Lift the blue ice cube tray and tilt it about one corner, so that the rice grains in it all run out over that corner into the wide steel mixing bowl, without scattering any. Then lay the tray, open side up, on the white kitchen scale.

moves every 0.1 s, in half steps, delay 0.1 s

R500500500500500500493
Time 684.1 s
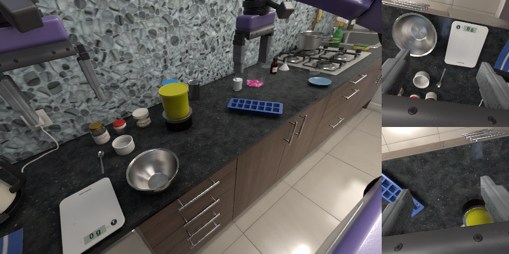C537 R541549379500600500417500444094e609525341 L444535315500600500417500444094e448496233

R506504504500496500500
R512512511503488501494
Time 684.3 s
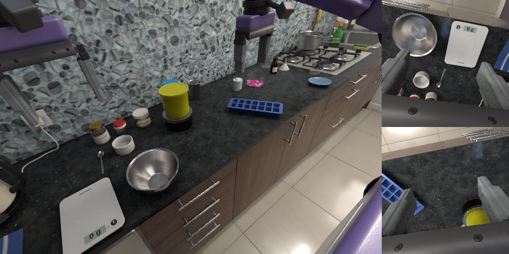C537 R541549379500600500418500443087e609525341 L444535315500600500417500444094e448496233

R524524522504476501500
R535536531508466499494
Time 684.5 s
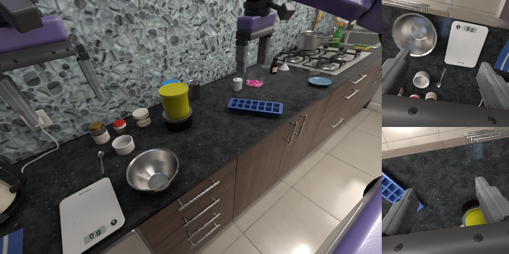C537 R543551381500600501422501437075e610526341 L444535315500600500417500444094e448496233

R544546538509458501500
R548550544511454501494
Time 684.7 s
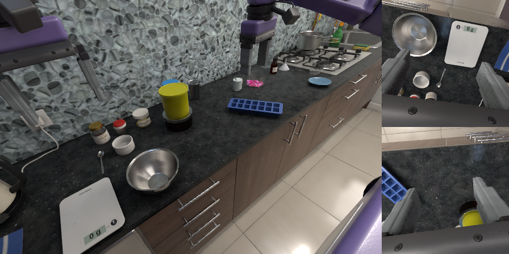C537 R546554383500600503428502430075e613529341 L444535315500600500417500444094e448496233

R550554545511452501500
R553556546511452501493
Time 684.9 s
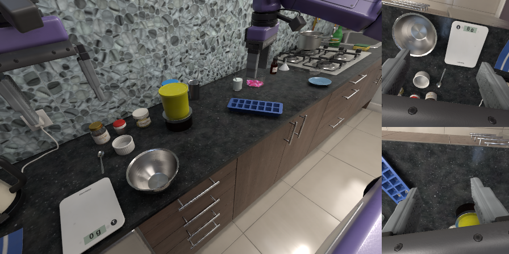C537 R550558387498600506439504421069e617532340 L444535316500600500417500444094e448496233

R553556546511452501500
R553556548511452501494
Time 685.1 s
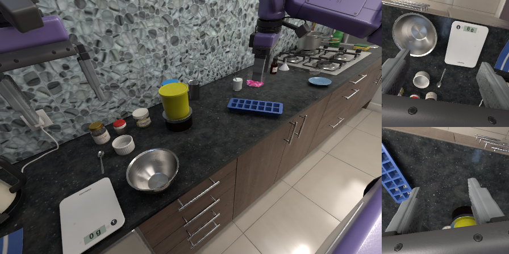C537 R554563391497600509450506413062e620535339 L444535316500600500417500444094e448496233

R555556547511452501500
R555556547511452501494
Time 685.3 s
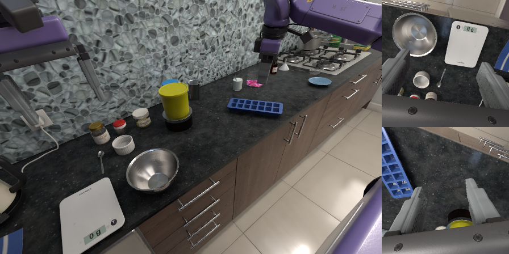C537 R559568395495599511463509408056e624539339 L444535316500600500417500444094e448496233

R555556547511452501500
R555556547511452501494
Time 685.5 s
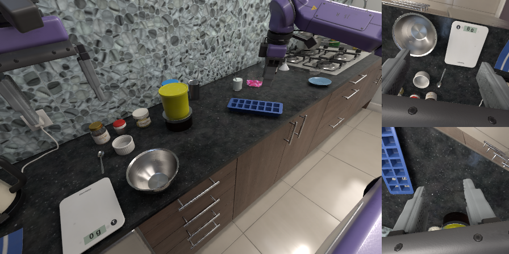C537 R563572399493599513476511404050e627543337 L444535316500600500417500444094e448496233

R557556547511452501500
R556556545511452501494
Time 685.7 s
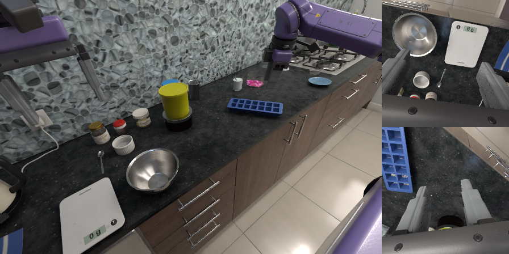C537 R568577403491598515490514401044e629546336 L444535316500600500417500444094e448496233

R556554545511450501500
R556554545511452501494
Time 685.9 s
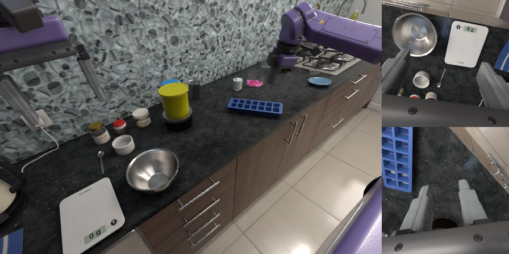C537 R574583407487598516508517402032e631549335 L444535316500600500417500444094e448496233

R556554545513452500500
R556554543513452500493
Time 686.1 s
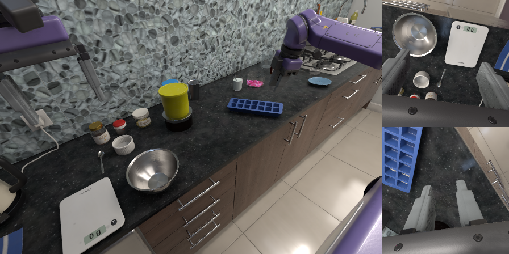C537 R578586410485597517518520404032e633551334 L444535316500600500417500444094e448496233

R556552543513450500500
R557552540511452501500
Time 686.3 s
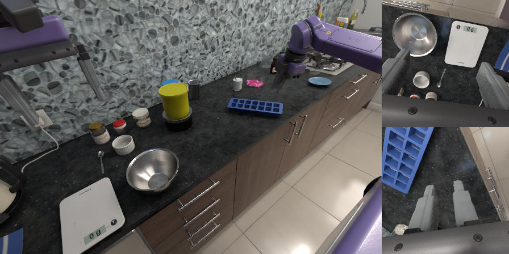C537 R582591414483597518531523408025e634553333 L444535316500600500417500444094e448496233

R557552539511452501500
R555554539511452501500
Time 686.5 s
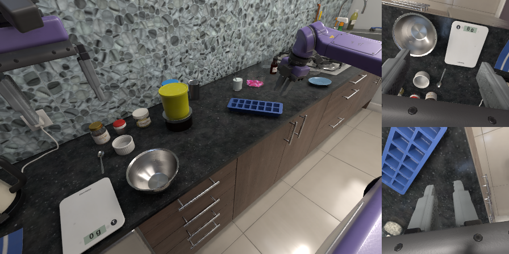C537 R587595417480596518544526414025e634554332 L444535316500600500417500444094e448496233

R552554538511452501500
R552554538511452501500
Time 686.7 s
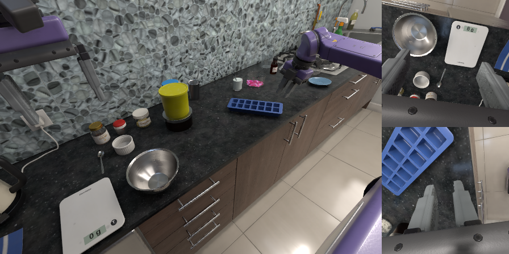C537 R591600420477596518555528422025e634555332 L444535316500600500417500444094e448496233

R549554535511452501500
R547556535513450500500
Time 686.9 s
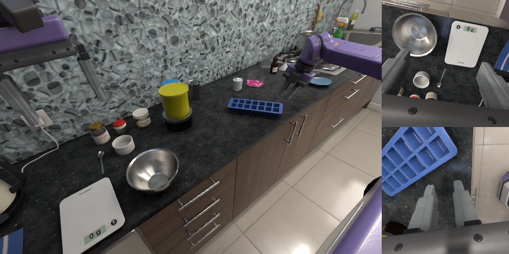C537 R597606424473595517568531433025e633555333 L444535316500600500417500444094e448496233

R542558533513454500500
R534556529510458499500
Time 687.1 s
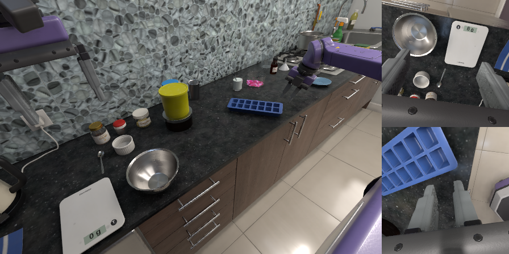C537 R599609426471594516575533442025e632554335 L444535316500600500417500444094e448496233

R525552526508464499500
R517548520506470500500
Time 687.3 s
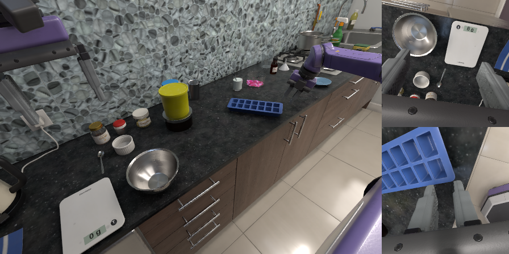C537 R602614429470594515581534451025e629554337 L444535316500600500417500444094e448496233

R509540516506478500500
R506530511504484501500
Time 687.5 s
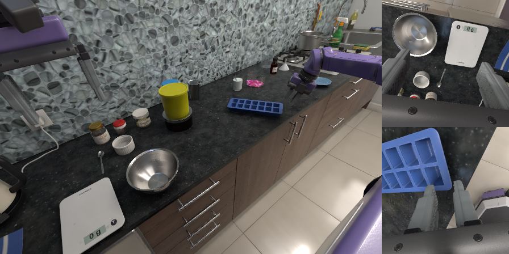C537 R603618430468594514584535458025e627554339 L444535316500600500417500444094e448496233

R502518506
hold
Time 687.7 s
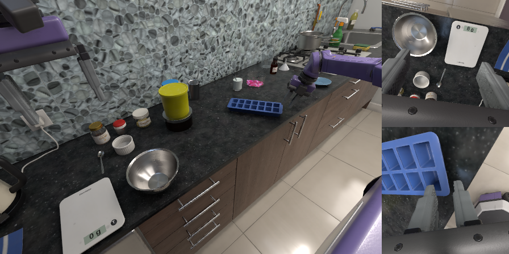C537 R603620431468594514585535461025e626554340 L444535316500600500417500444094e448496233

hold
R500500500
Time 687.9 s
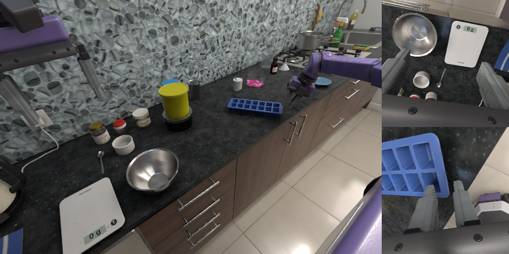C537 R603620431468594514585535462025e625554340 L444535316500600500417500444094e448496233

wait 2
R494512500
R488524502
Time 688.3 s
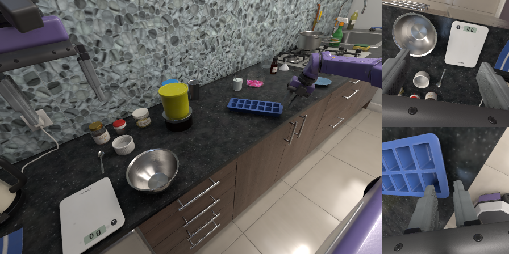C537 R603620431468594514585535462025e625554340 L444535316500600500417500444094e448496233

R482536504
R481540506
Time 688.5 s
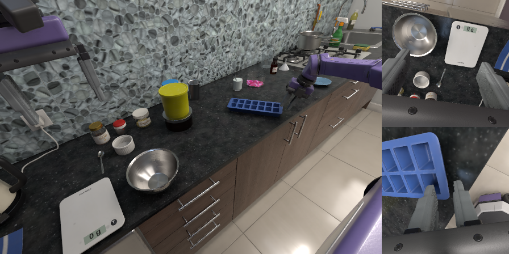C537 R602623431468594514585535462025e624555341 L444535315500600500417500444094e448496233

R481542506
R485540505
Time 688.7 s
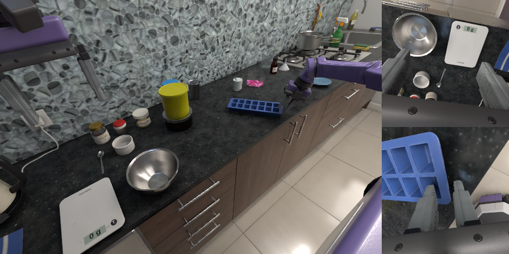C537 R600627432468594514585535462025e623556342 L444535316500600500417500444094e448496233

R489532504
R492524502
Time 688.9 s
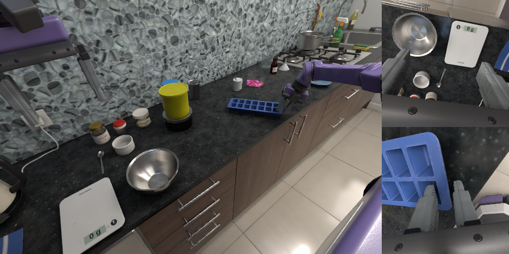C537 R599630432468594514585535462025e621556343 L444535316500600500417500444094e448496233

R494514502
hold
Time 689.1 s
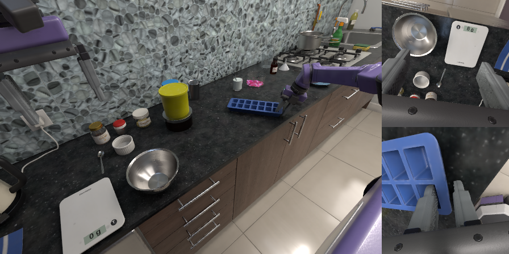C537 R598632432468594514585535462025e621557344 L444535316500600500417500444094e448496233

hold
R500500500500500500495
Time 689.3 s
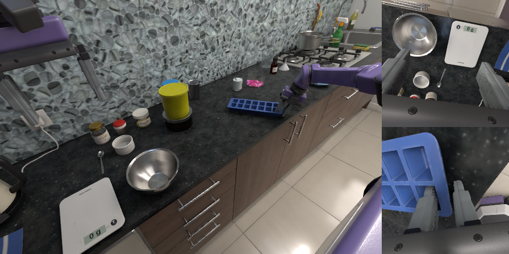C537 R598632432468594514585535462024e621557344 L444535316500600500417500444094e448496233

hold
R500498500500500500495
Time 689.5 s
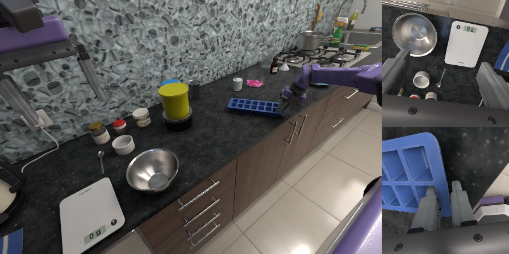C537 R598632432468594514585535462020e620557344 L444535316500600500417500444094e448496233

hold
R500498500500500500495
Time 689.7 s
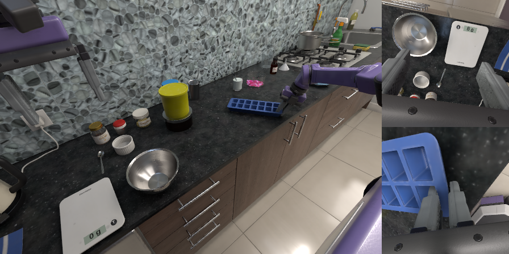C537 R598632433468594514585535462015e620557344 L444535316500600500417500444094e448496233

hold
R500500500500500500497
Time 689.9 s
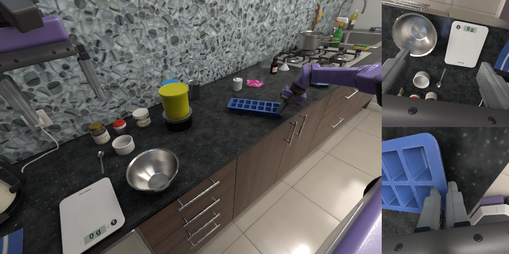C537 R598632433468594514585535462010e620557344 L444535316500600500417500444094e448496233

hold
R499500498500500500497
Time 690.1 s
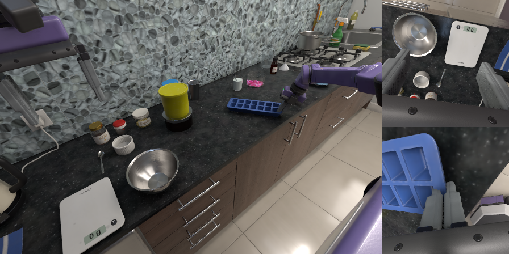C537 R598632433468594514585535462006e620557344 L444535316500600500417500444094e448496233

hold
hold
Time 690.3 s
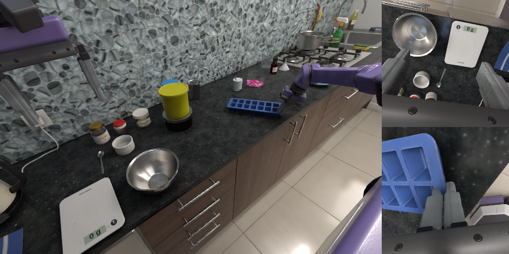C537 R598632432468594514585535462006e621557344 L444535316500600500417500444094e448496233

R500500500500500500505
hold
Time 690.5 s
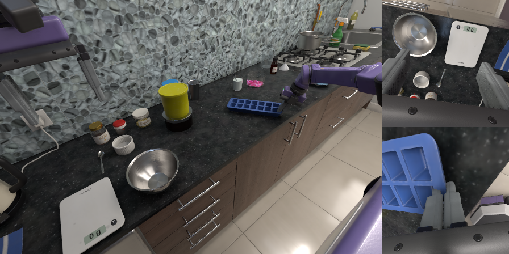C537 R598632432468594514585535462006e621557344 L444535316500600500417500444094e448496233

hold
hold
hold
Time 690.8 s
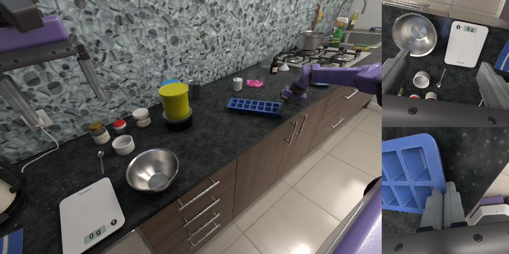C537 R598632432468594514585535462006e620557344 L444535315500600500417500444094e448496233

R499486498
R499472496500498500500
R494450489
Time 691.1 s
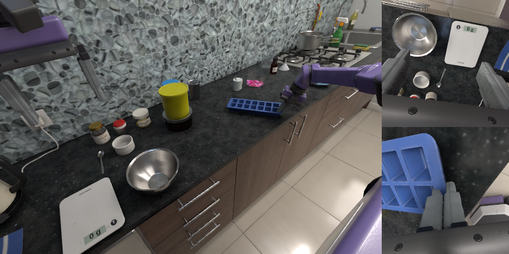C537 R598630432468594514586535462006e621556344 L444535316500600500417500444094e448496233

R487434479500496500500
R473420462498492501500
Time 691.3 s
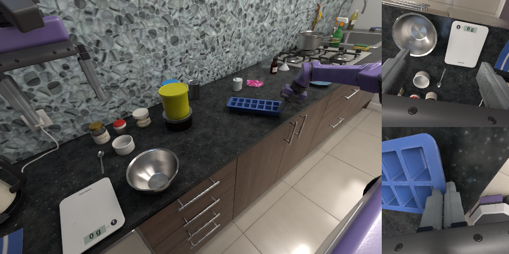C537 R597625431468594514586535462006e623555342 L444535316500600500417500444094e448496233

R460412448497490499500
R447410433494488500500
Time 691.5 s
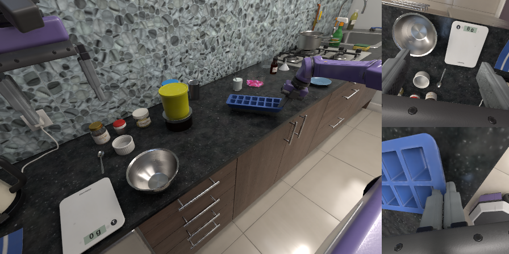C537 R596620429468594513587534464006e627554339 L444535316500600500417500444094e448496233

R435412422491488499500
R425418417489486497500
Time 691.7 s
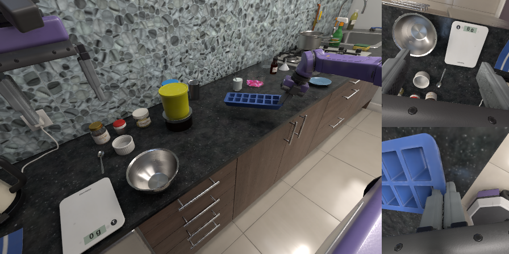C537 R590611421468594509588533467006e631554336 L444535316500600500417500444094e448496233

R418424415486486496500
R414428414484488495500
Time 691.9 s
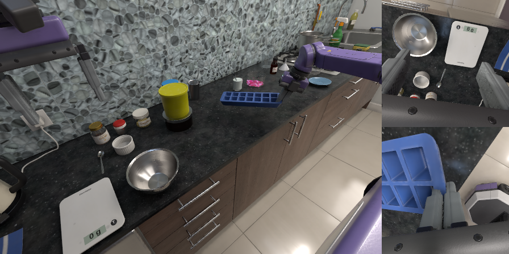C537 R583605414469595505590530469006e632554334 L444535316500600500417500444094e448496233

R409432414484490495500
R407436414481492493500
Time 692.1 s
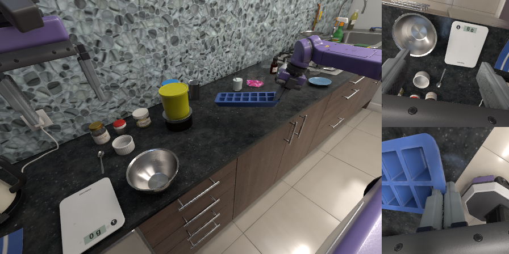C537 R578600409471596501591528470006e632552334 L444535316500600500417500444094e448496233

R405440413481492493500
R403442414479492492500
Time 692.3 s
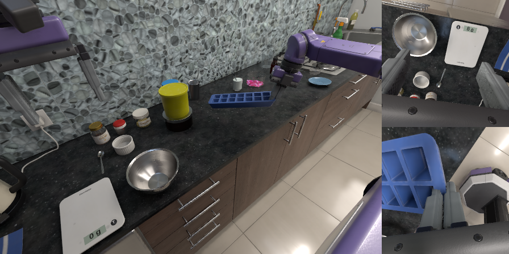C537 R570595402473596496592525471006e631550335 L444535316500600500417500444094e448496233

R400446412479492492500
R400448412478494490500
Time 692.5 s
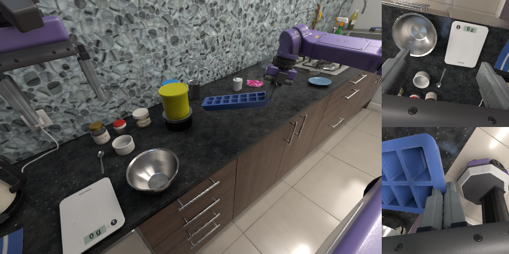C537 R562590395476596489594521472006e628546337 L444535316500600500417500444094e448496233

R400452412478494490500e448460529
R400454410478494490500
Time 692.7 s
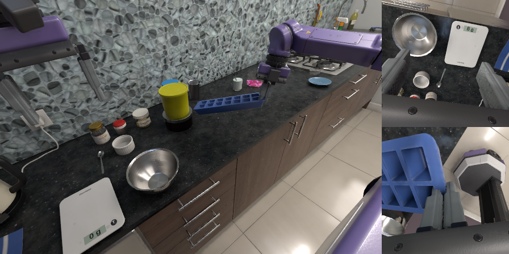C537 R552585386480596482595515472006e624542339 L444535316500600500417500444094e448496233

R400460410478494490500
R401462408477494488500
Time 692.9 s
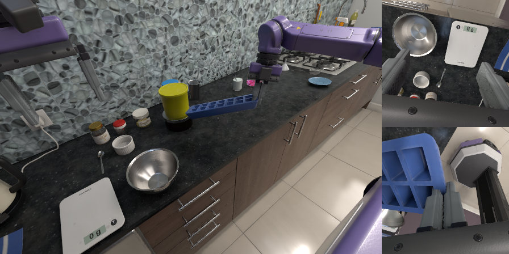C537 R546582381482596477596511473006e619539342 L444535316500600500417500444094e448496233

R401466408477494488500
R402470403475496489500
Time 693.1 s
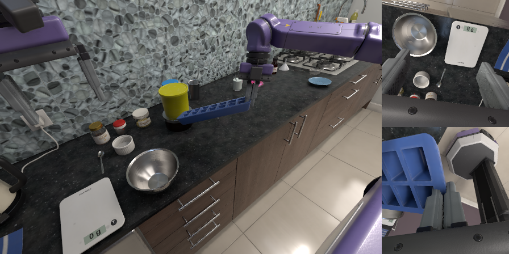C537 R538579373486595470596506474006e613535344 L444535316500600500417500444094e448496233

R401476402475496489500
R404480398475494489500
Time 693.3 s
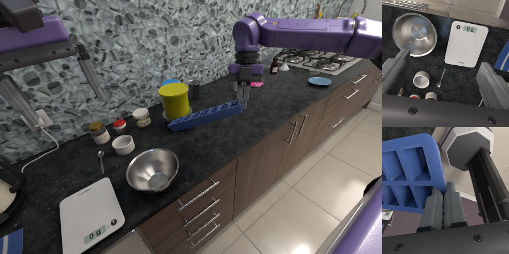C537 R529577365490593464597501475006e607533346 L444535316500600500417500444094e448496233

R409484399477492488500
R416490403480492490500
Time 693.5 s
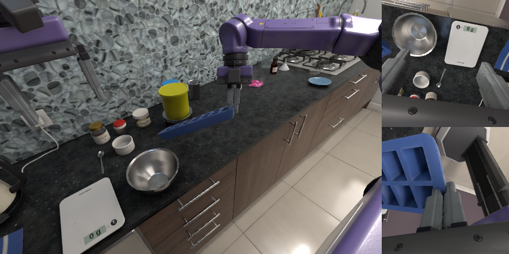C537 R521575357494590458597495477006e600531347 L444535316500600500417500444094e448496233

R428494412482494489500
R443498428485494492500
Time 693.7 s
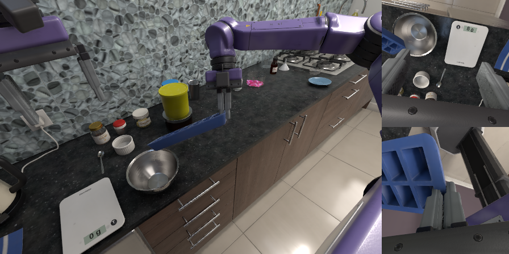C537 R515575349499588453598491480006e593529348 L444535316500600500417500444094e448496233

R459500446488496495500
R476500470493498498500
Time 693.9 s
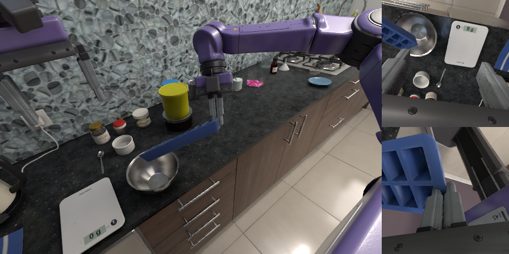C537 R510574343502586449598487482006e589529349 L444535315500600500417500444094e448496233

R489500487
hold
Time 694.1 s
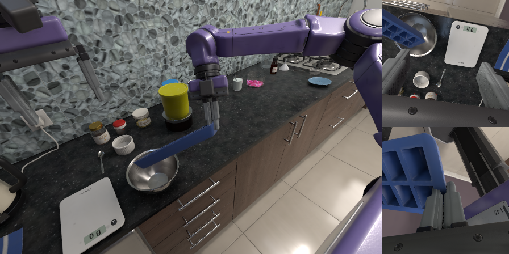C537 R508575341503585447597486483006e588529349 L444535316500600500417500444094e448496233

R499500498
hold
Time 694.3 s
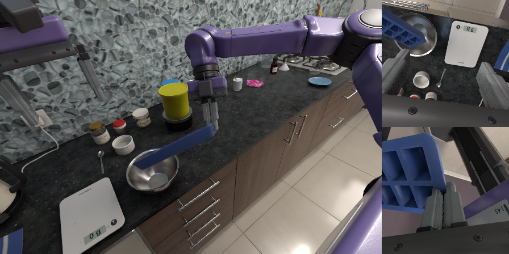C537 R508575340503585447597486483006e588529349 L444535316500600500417500444094e448496233

hold
hold
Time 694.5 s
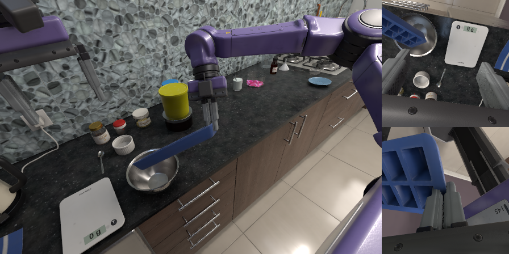C537 R508575340503585447597486483006e588529349 L444535316500600500417500444094e448496233

hold
hold
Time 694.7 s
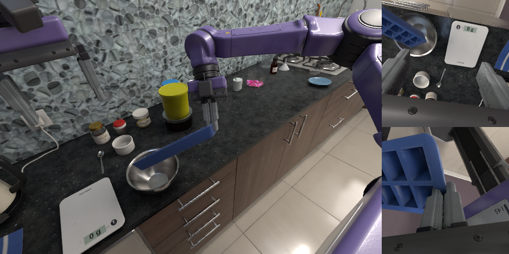C537 R508575340503585447597486483006e588529349 L444535316500600500417500444094e448496233

hold
hold
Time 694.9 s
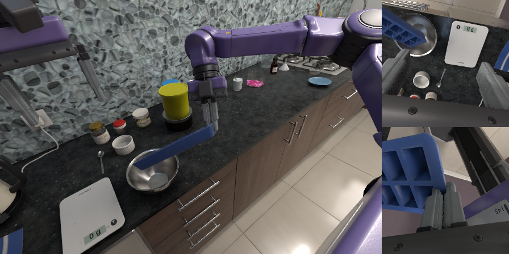C537 R508575340503585447597486483006e588529349 L444535316500600500417500444094e448496233

hold
hold
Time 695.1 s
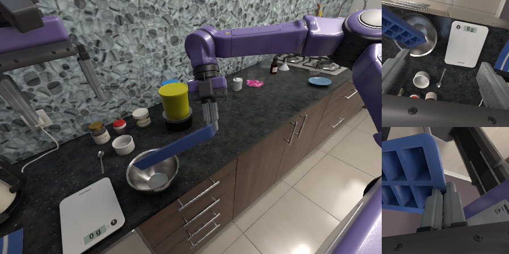C537 R508575340503585447597486483006e588529349 L444535316500600500417500444094e448496233

hold
R496498495492502496500
